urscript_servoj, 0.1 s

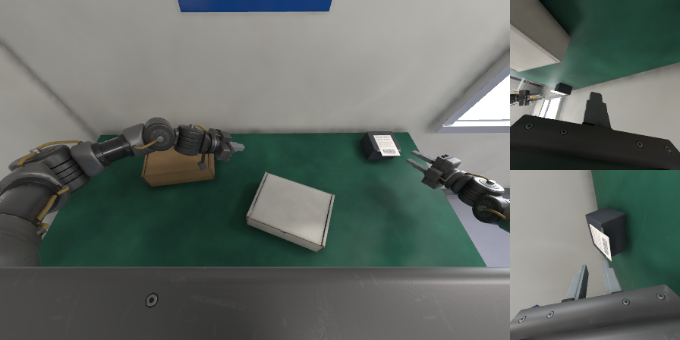R joints 25 68 -67 62 21 31 -6, 562 -601 136, 88 36 -32, -34 -1 -94, 26. L joints 57 34 -76 99 -34 -18 69, 580 54 173, 39 -66 -64, 86 51 0, 0. Torso joints 835. Base. Head 0 57. Camera 120 0 737, 54 0 -84, 0 -100 0
servoj([0.4361, 1.1941, -1.1689, 1.0900, 0.3744, 0.5449, -0.0993]) # right
rq_move(194) # right
servoj([0.9966, 0.5955, -1.3293, 1.7228, -0.5987, -0.3196, 1.2082]) # left
rq_move(255) # left
set_torso([0.835])
set_base([0.000, 0.000, 0.0000])
set_head([0.0002, 1.0006])

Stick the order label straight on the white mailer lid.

servoj([0.4419, 1.2110, -1.1710, 1.1134, 0.3689, 0.5345, -0.0963]) # right
servoj([1.0079, 0.5976, -1.3240, 1.7348, -0.6138, -0.3236, 1.2251]) # left
set_torso([0.811])
set_base([0.000, 0.000, 0.0002])
set_head([0.0013, 1.0007])
